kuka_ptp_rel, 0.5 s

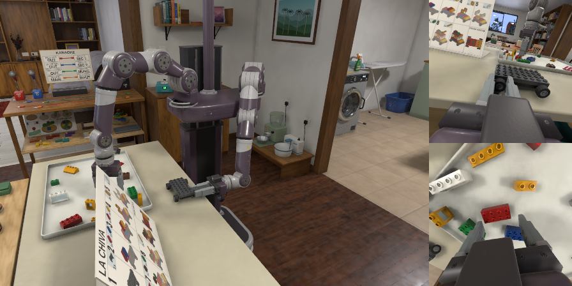R joints 71 56 21 88 -1 16 -43, 190 -570 46, 0 0 -100, -45 -89 0, 77. L joints -40 95 45 22 -52 -79 14, 326 -259 22, -2 -100 1, -100 1 -1, 27. Torso joints 784. Base. Camera 1192 -638 662, -80 43 -41, 47 88 1

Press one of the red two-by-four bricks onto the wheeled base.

R: PTP_REL {A1 -1.82, A2 3.41, A3 -0.31, A4 -3.12, A5 -0.02, A6 0.13, A7 1.10}
L: GRIP(0.0)
